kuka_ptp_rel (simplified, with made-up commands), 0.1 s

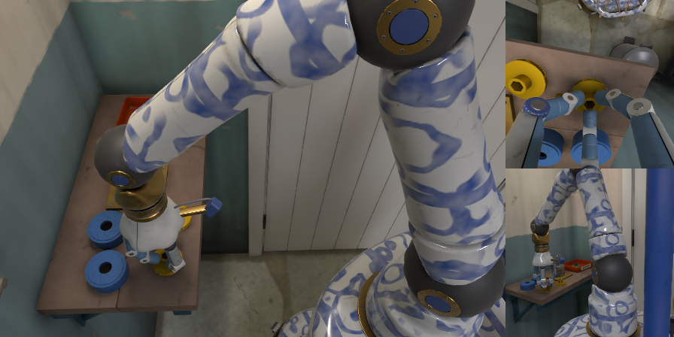R joints 55 21 26 115 -13 46 -74, 396 -216 26, 0 0 -100, 61 80 0, 15, tips 0 -16 147, 13 8 147, -13 8 147. Torso joints 495. Base. Camera 363 114 632, -21 -59 -78, -94 33 1

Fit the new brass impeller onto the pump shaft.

PTP_REL {A1 -0.24, A2 -0.26, A3 0.08, A4 0.42, A5 0.07, A6 -0.18, A7 0.33}
GRIP(0.0)
SET_thumb({thumb_x 0.0, thumb_y 4.6, thumb_z -2.7})
SET_index({index_x -4.4, index_y -3.3, index_z -3.7})
SET_middle({middle_x 6.4, middle_y -4.2, middle_z -3.7})
